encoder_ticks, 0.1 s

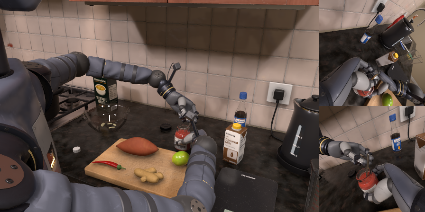R joints 58 -7 -74 56 -97 26 -145, 542 290 34, -36 77 -53, 91 42 0, 53, tips 15 13 125, 24 81 125, 6 82 125, -10 40 64, -21 39 57. L joints 76 70 -89 84 138 -45 30, 570 296 111, -12 -92 -38, -88 -8 47, 7, tips 15 -35 125, 24 -57 126, 7 -58 125, -10 -40 66, -21 -39 60. Torso joints 732. Camera 196 -504 541, 28 88 -39, 95 -30 0
2703,1973,1210,2689,946,2346,402,53,15,13,125,24,81,125,6,82,125,-10,40,64,-21,39,57,2916,2846,1030,3008,3618,1534,2390,7,15,-35,125,24,-57,126,7,-58,125,-10,-40,66,-21,-39,60,732

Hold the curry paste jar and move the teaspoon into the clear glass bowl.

2703,1973,1210,2689,946,2346,402,38,16,31,122,23,71,124,6,73,123,-10,40,61,-20,40,54,2916,2846,1031,3009,3618,1535,2390,1,15,-41,125,24,-51,126,7,-53,125,-10,-40,66,-21,-39,59,732
